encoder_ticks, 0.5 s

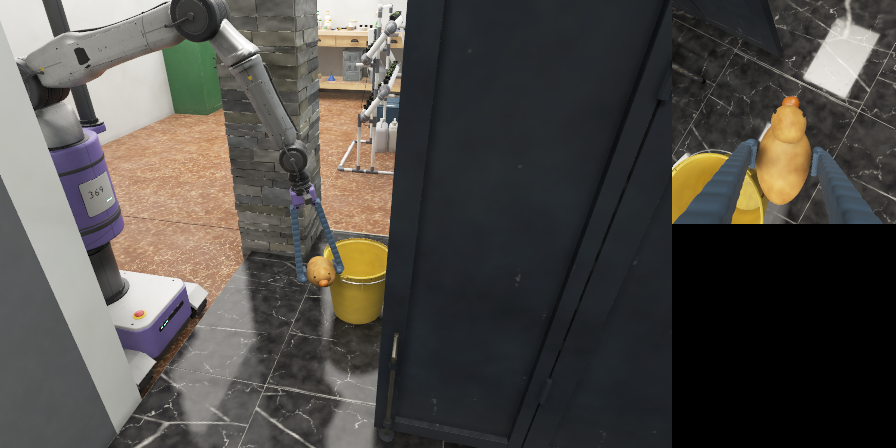R joints -6 67 87 -8 15 -99, 868 73 428, 18 -2 -98, -91 -39 -16, 98. Torso joints 10. Camera 1155 -990 1240, -19 85 -50, 98 21 0
1980,2816,3043,1953,2217,924,98,10

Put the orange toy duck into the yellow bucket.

1897,2834,2953,1964,2268,967,89,10
